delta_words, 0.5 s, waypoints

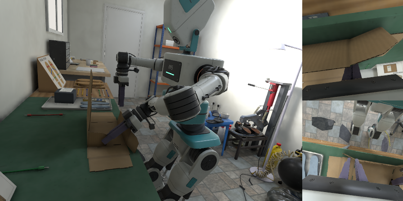R -137 314 960, 3 100 1, 36 0 -93, 19. L -150 390 668, -72 64 -26, 34 0 -94, 2. Base. Camera 422, 3 27 96, 99 -12 0

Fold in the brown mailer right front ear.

R right 1 down 58 away 37 tipaway 1 cw 2 tipright 1 close 19 L right 1 down 13 tipaway 1 tipright 2 open 1 B500500500
